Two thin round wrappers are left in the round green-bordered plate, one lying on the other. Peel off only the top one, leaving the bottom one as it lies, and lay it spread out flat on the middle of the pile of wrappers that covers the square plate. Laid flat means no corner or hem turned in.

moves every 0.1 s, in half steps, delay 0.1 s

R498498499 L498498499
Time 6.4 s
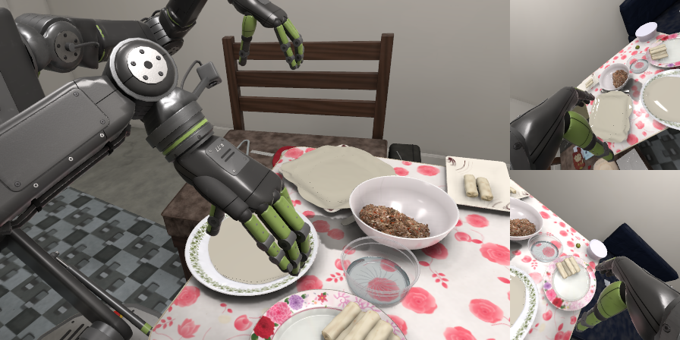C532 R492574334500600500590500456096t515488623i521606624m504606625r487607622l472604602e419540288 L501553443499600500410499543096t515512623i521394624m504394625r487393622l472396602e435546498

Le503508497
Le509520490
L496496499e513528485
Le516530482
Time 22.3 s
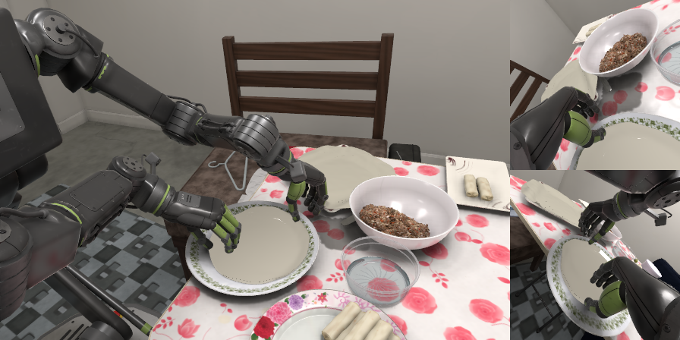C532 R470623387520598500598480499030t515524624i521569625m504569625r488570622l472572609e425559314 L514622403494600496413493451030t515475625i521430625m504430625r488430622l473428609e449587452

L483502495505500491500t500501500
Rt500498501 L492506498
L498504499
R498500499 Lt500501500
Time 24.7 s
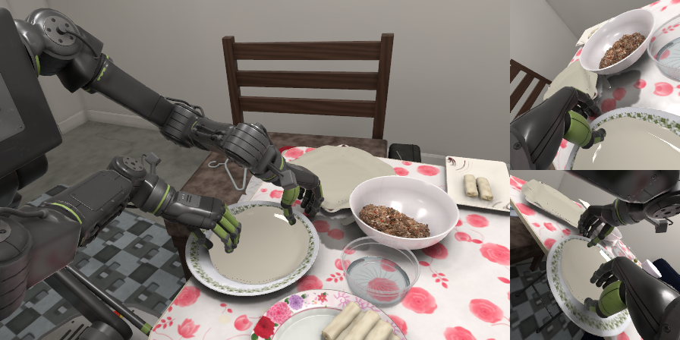C532 R470623387520598500598480499030t515524624i521569625m504569625r488570622l472572609e425559314 L513623403499600499413499451032t515477624i521430625m504430625r488430622l473428609e448589453

L504494501
L506494502t501497500
L506494502
hold
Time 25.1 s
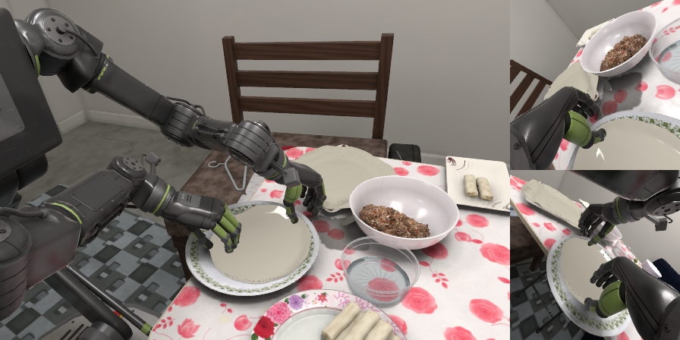C532 R470623388520598500598480499030t515524624i521569625m504569625r488570622l472572609e425559314 L514622403499600499413499451032t515478625i521430625m504430625r488430622l473428609e448588452

Lt501496500
hold
Rt500498500
Lt501496499
L502498501
L504496501
L506494502
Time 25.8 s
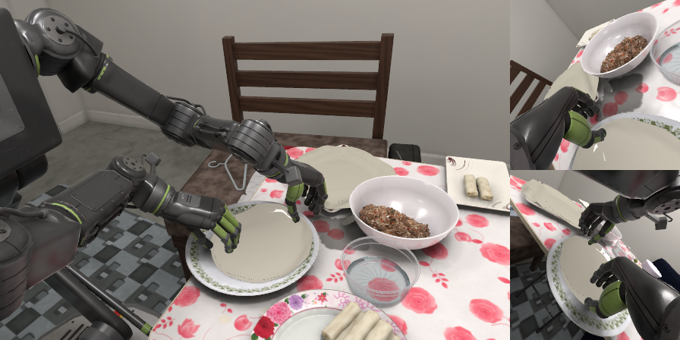C532 R470623387520598500598480499030t515524624i521569625m504569625r488570622l472572609e425559314 L515622403499600499413499451032t515477625i521430625m504430625r488430622l473428609e449588452

L506494502t501495499
L506494502
L508494502
R498500499 L508492502
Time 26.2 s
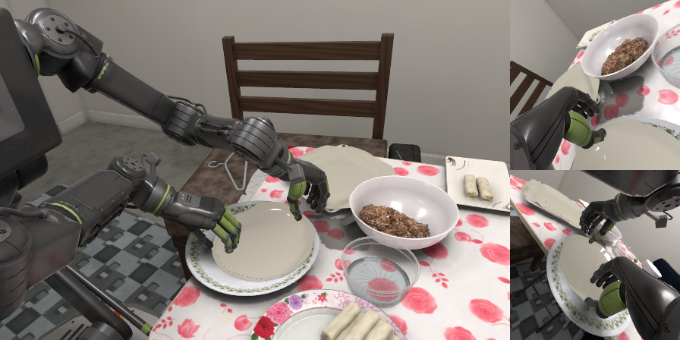C532 R470623388520598500598480499029t515525624i521569625m504569625r488570622l472572609e425559314 L516621404499600499413499451032t515477624i521430625m504430625r488430622l473428609e449587452

L508492502
L508494502t500495499
L506494502
L504496501
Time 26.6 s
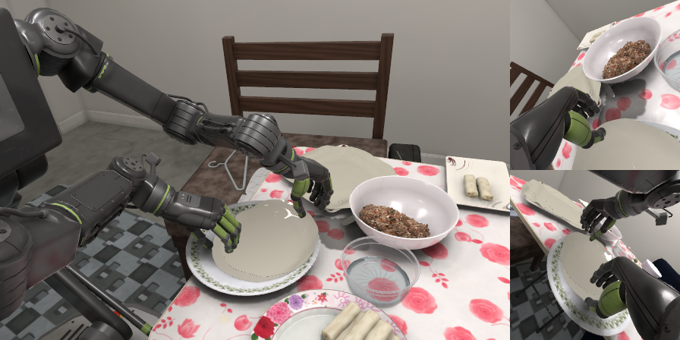C532 R470623388520598500598480499029t515525624i521569625m504569625r488570622l472572609e425559314 L518620404499600499413499451030t515476624i521430625m504430625r488430622l473428609e450587452

hold
Rt500497501
Lt501498500
hold
L496496499
L494492498t501499500
L492492498t500501500
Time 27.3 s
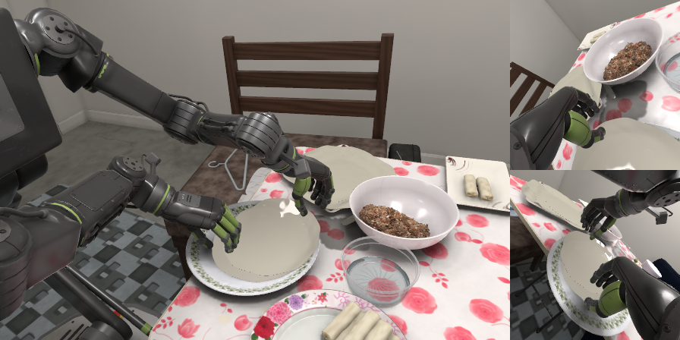C532 R470623388520598500598480499029t515525624i521569625m504569625r488570622l472572609e425559314 L518619404499600499413499451029t515474624i521430625m504430625r488430622l473428609e451586452

L487496496t500502500
L487502496t499502500
Rt500496500 L490506497
R499498497 L497504497
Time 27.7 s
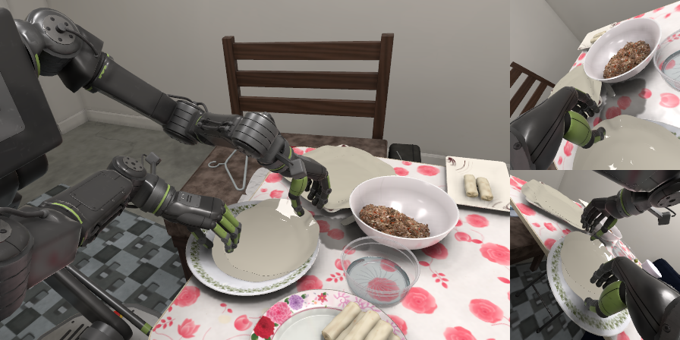C532 R470623388520598500598480499029t515525625i521569625m504569625r488570622l472572609e425559314 L516619404499600500413499451030t515475624i521430625m504430625r488430622l473428609e450587452

hold
R498500499 L498498499
hold
Rt500499500
Rt500499501
L498500499
Rt500500501
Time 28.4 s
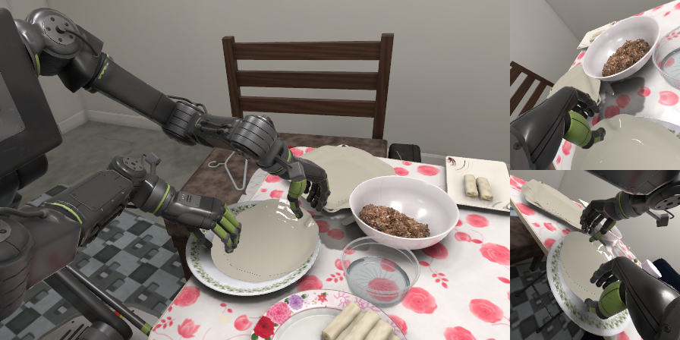C532 R470623388520598500598480499031t515523624i521569625m504569625r488570622l472572609e425559314 L516620404499600499413499451030t515476624i521430625m504430625r488430622l473428609e450587452

L498500499
R498500499 L498500499
L498502499
hold
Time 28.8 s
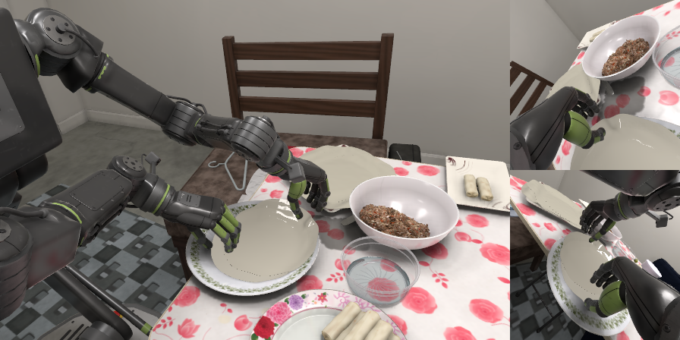C532 R470623388520598500598480499030t515524625i521569625m504569625r488570622l472572609e425559314 L516621404499600500413499451030t515476624i521430625m504430625r488430622l473428609e449587452

R499498497 L499500497
Rt501500499 L498498499t500501501
hold
hold
Lt501499500
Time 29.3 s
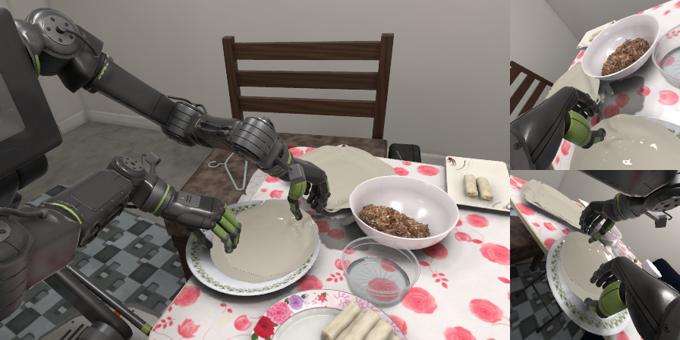C532 R470623387520598500598480499030t515524624i521569625m504569625r488570622l472572609e425559314 L516621404499600499413499451032t514477625i521430625m504430625r488430622l473428609e449588452

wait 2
L500496500
R498500499t499500500 L502496501
L506494502
L506494500t500498499
L506494500
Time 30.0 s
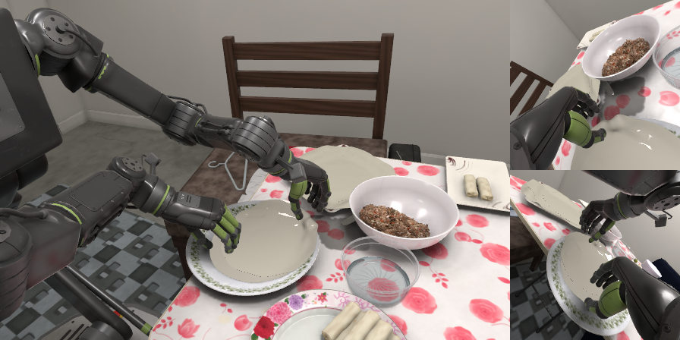C532 R470623387521598500598479499030t515524624i521569625m504569625r488570622l472572609e425559314 L517621404499600500413499451032t515477625i521430625m504430625r488430622l473428609e450587452

R498500499t500500501 L506494502
L504494501
L502496501t501497500
hold
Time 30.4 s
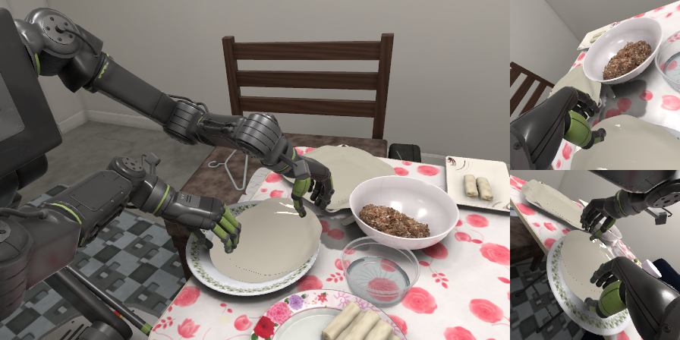C532 R470623387520598500598480499029t515525624i521569625m504569625r488570622l472572609e425559314 L518620404499600499413499451031t515477624i521430625m504430625r488430622l473428609e450587452

hold
L489498496498498506500t500497500i500502500m500503500r500503500l500502500
L479498493494496511500t500495500i500504500m500505500r500505500l500505500
L478502491494498511500i500504500m500505500r500505500l500505500
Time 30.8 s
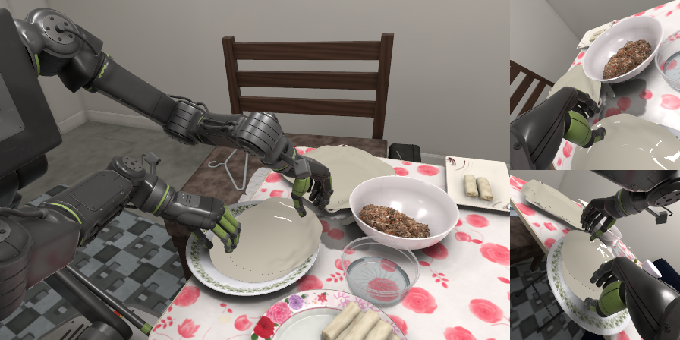C532 R470623387520598500598480499029t515525625i521569625m504569625r488570622l472572609e425559314 L517620404496600498414496450028t515474624i521431625m504432625r488431622l472429609e450587451

Rt501498500 L480508490496500507500t500496500i500504500m500505500r500505500l500505500
L485506493t500496500i500504500m500505500r500505500l500505500
L493502496499498502500t500496500i500504500m500505500r500505500l500505500
R498500499 L498496499t500496500i500505500m500506500r500505500l500505500
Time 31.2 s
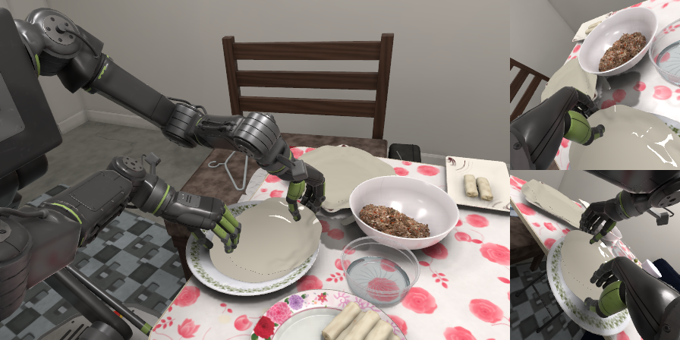C532 R470623387520598500598480499029t515525624i521569625m504569625r488570622l472572609e425559314 L513621402492600495414490450017t515469624i521437625m504438626r488438622l472436609e449588451

L502490501500500500500t500496500i500505500m500506500r500505500l500505500
L503488503t499496500i500505500m500506500r500505500l500505500
L503488503t499496500i500505500m500506500r500505500l500505500
L504488501t500496500i500505500m500506500r500505500l500505500
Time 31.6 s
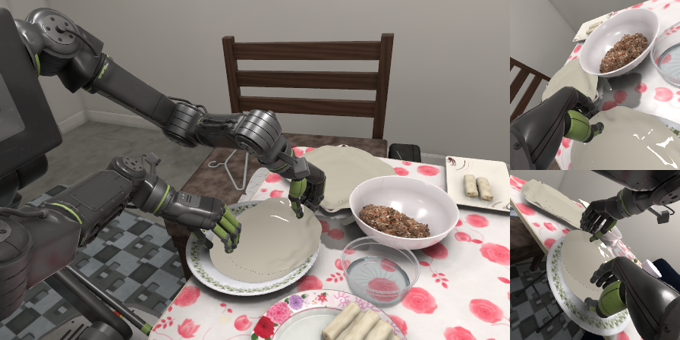C532 R470623387520598500598480499029t515525624i521569625m504569625r488570622l472572609e425559314 L514620403491599495414490449005t515464624i521443625m504446626r488444622l472442609e450588450

L504490501t500496500i500505500m500506500r500506500l500505500
L501492503t500495500i500505500m500505500r500506500l500505500
Lt500495500i500506499r500505500l501505500
L498496499t500493500i500507499
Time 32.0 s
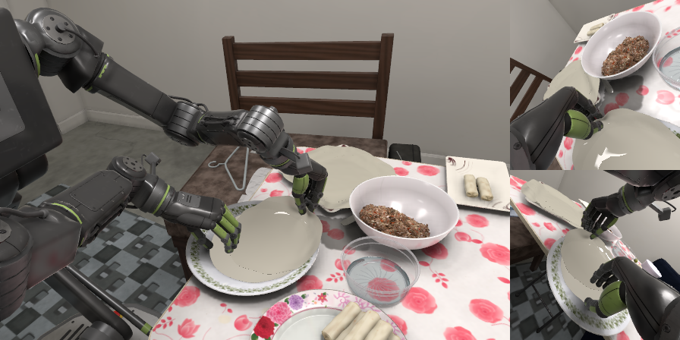C532 R470623387520598500598480499029t515525624i521569625m504569625r488570622l472572609e425559314 L515619403491599495414490449000t515462625i521447626m504451627r487451622l472448609e451587450

Lt500494499i500503499m500503498
Rt501498500 Lt501488496i499507498m500505497
Lt502481493i498510496m501506496
Lt503477491i498512495m501507496
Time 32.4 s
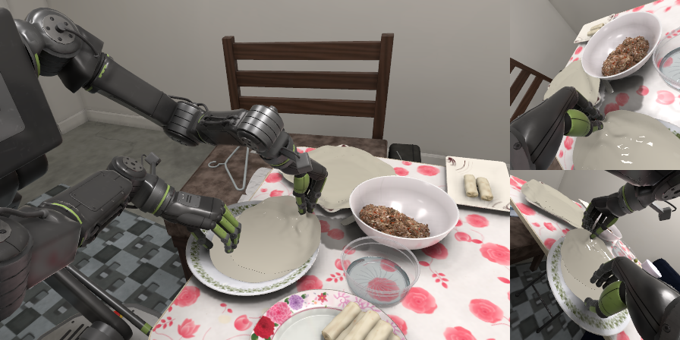C532 R470623387520598500598480499030t515524624i521569625m504569625r488570622l472572609e425559314 L515618403491599495414490449000t514462626i521449626m503452626r487453622l473451609e451587450

Rt500498500
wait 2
R498500499 L499492502501498498500i500513495
Rt500498501 L503484505504496495500
L506474508507494492500
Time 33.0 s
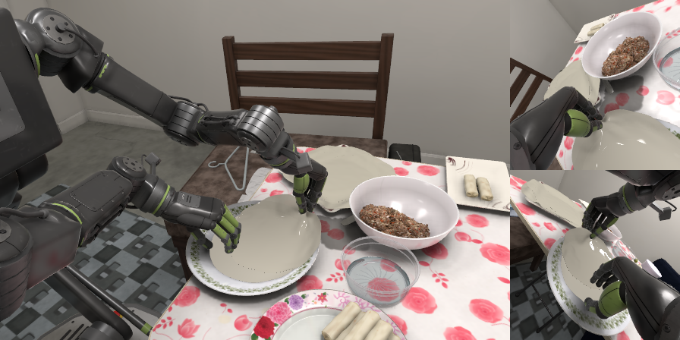C532 R470623387520598500598480499030t515524624i521569625m504569625r488570622l472572609e425559314 L515618403492600495415490449000t514461625i520448626m504452626r487453622l473451609e451587450

L507470511508492488500
L505474510506492489500
L503480505504494493500
L501488503
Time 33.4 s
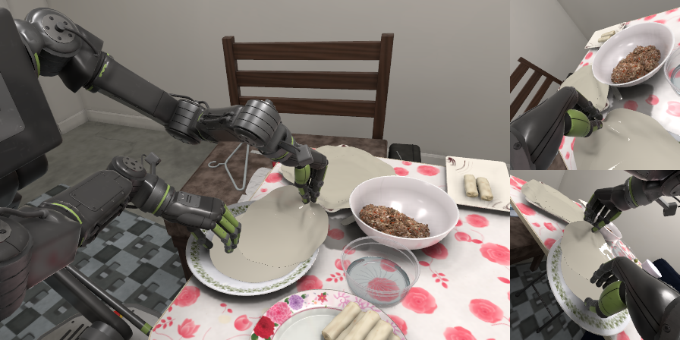C532 R470623387520598500598480499030t515524624i521569625m504569625r488570622l472572609e425559314 L517613406499600500417499444000t514460625i521448626m504452626r487453622l473451609e452586450

hold
R498500499
hold
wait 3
L501496504
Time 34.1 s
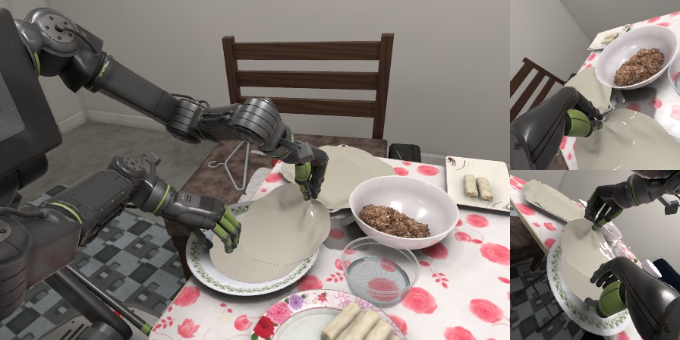C532 R470623388520598500598480499030t515524624i521569625m504569625r488570622l472572609e425559314 L517612406500600501418501443000t514460625i521448626m504452626r487453622l473451609e452585450

L505494510501496498500
L512490521501492498500
L519486531501488498500
L525486541501486496500
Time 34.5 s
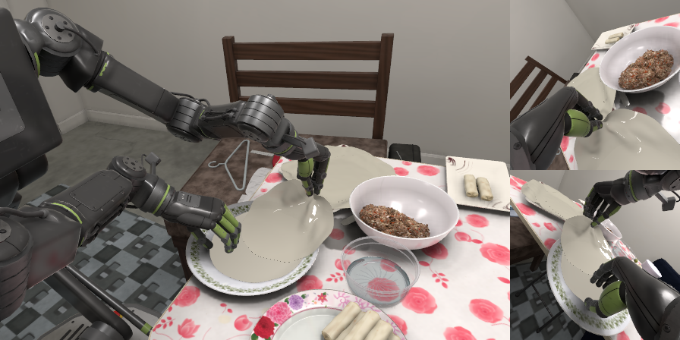C532 R470623388520598500598480499030t515524624i521569625m504569625r488570622l472572609e425559314 L520611409501600501420501440000t514460625i521448626m504452626r487453622l473451609e453585451

L529486547503486497500
L530486550503486497500e510482516
L530490550503488497500e509482518
L530494551503490497500
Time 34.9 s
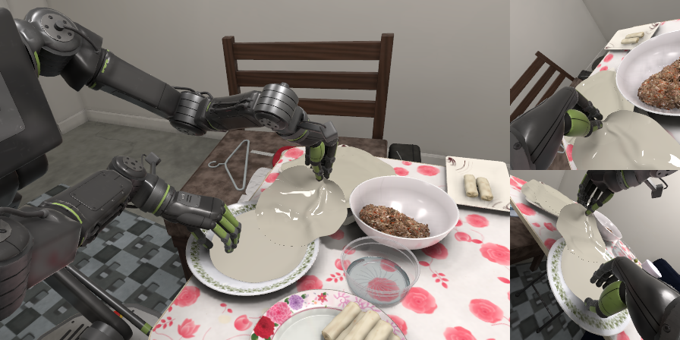C532 R470623388520598500598480499030t515524624i521569625m504569625r488570622l472572609e425559314 L527609420503600503427504432000t514460625i521448626m504452626r487453622l473451609e454582453

L532498552501492496500
L532500552501492496500
R499498497 L530502551503492499500
R498490499 L530504551503494499500
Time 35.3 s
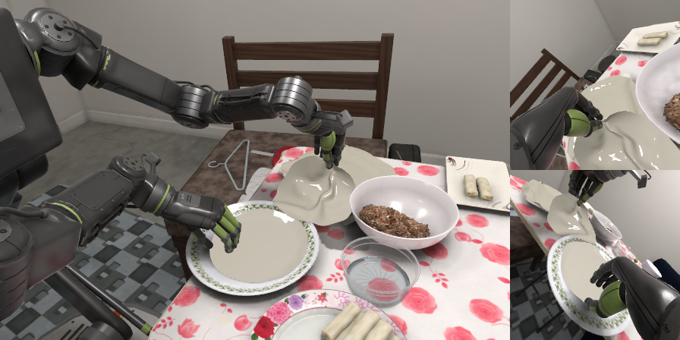C532 R470623388520598500598480499030t515524624i521569625m504569625r488570622l472572609e425559314 L534609431504600505432506427000t514460625i521448626m504452626r487453622l473451609e455579457

R498478499t501498500e497504497 L529508549503494497500
R496462499t501500500e494508492 L527510548503494497500
R492450493t500501500e493510487 L523512545
R485442481499504502500t499502500e490516480 L522516543501496498500
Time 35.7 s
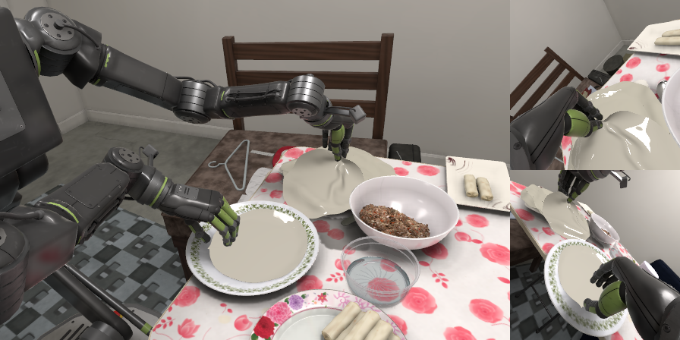C532 R470617387521598500598479499031t516523625i521569625m504569625r488570622l472572609e424560313 L541612443505600507435508424000t514460625i521448626m504452626r487453622l473451609e456577459

R481436469499510504500e484520476 L523516541
R477434459501512504500e490504474 L521516538503498499500
R474436456501512504500e503470470 L517516533
R474440456501512504500e514440471 L514518530501500498500
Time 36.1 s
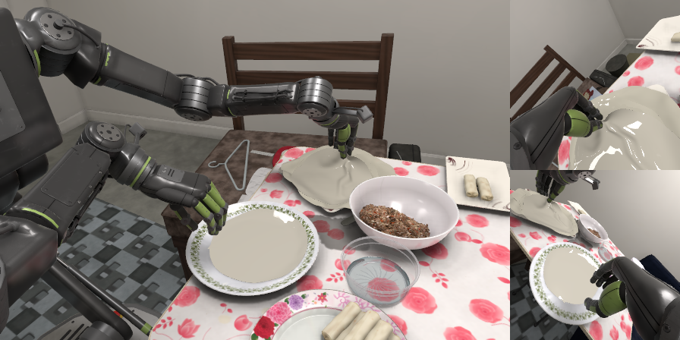C532 R466604380518598499598482492030t515524625i521569625m504569625r488570622l472572609e421562307 L546616451505600508437509423000t514460625i521448626m504452626r487453622l473451609e457576460

R479446462499512504500e517426478 L514518528
R484460472499508504500e512440487 L510514522
R489476482499504504500e506464489 L505508512
R492488491e503482497 L501500504
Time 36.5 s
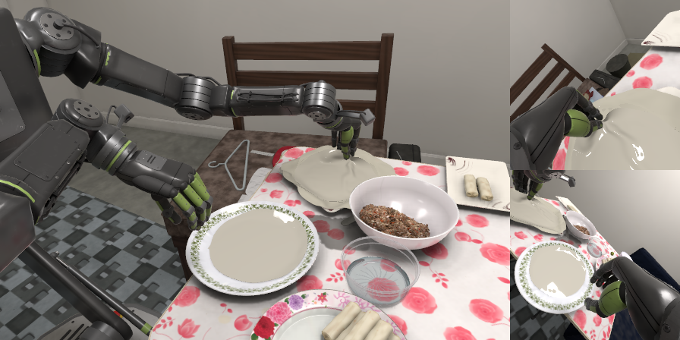C532 R462594373515599498598485485030t515524625i521569625m504569625r488570622l472572609e424549301 L549620457505600507436509423000t514460625i521448626m504452626r487453622l473451609e457575460

hold
R498498499 L498496499
hold
Lt503480492i499512495m501506497
L498498499t502488495i499506498m500500499r499495500l498495501
L499498502t501503498i499492500m500488500r499484501l498489501
